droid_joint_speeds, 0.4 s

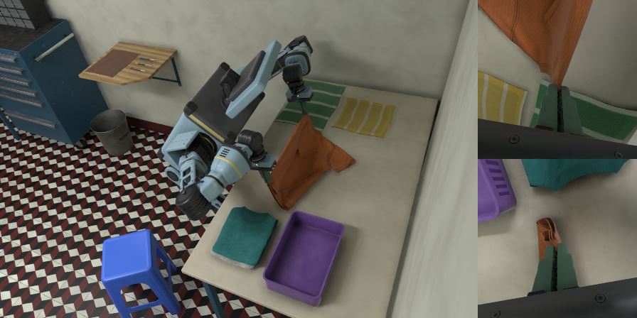R joints 152 59 -85 133 -76 97 -15, 414 -239 935, 25 -1 -97, -97 1 -25, 3. L joints 152 53 -85 132 -76 96 -10, 413 205 934, 24 0 -97, -97 1 -24, 3. Torso joints 244. Base. Camera 909 -1165 2118, -39 59 -70, 89 43 -13

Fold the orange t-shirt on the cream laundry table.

[0.14, -0.09, 0.15, -0.24, 0.01, 0.12, -0.12, 1.00, 0.19, -0.08, 0.10, -0.26, 0.01, 0.12, -0.15, 0.99, 0.000, 0.000, 0.000, 0.000]
